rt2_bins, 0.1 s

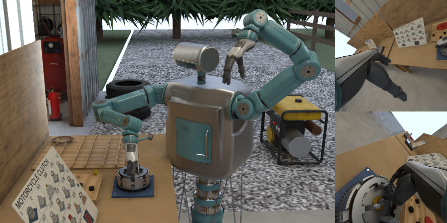R 500 -44 68, 8 -1 -100, 75 66 6, 5, tips 18 32 107, 18 60 108, 7 44 69. L 325 306 496, 0 0 -100, -100 0 0, 96, tips 15 12 123, 21 -106 124, 4 -106 125. Base. Camera 1563 1000 776, -75 -60 -28, -63 78 0

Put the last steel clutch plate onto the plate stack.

0 128 128 127 128 128 128 255 128 128 128 128 128 128 128 128 128 128 128 128 128 128 128 0 128 128 128 128 128 128 128 128 128 128 128 128
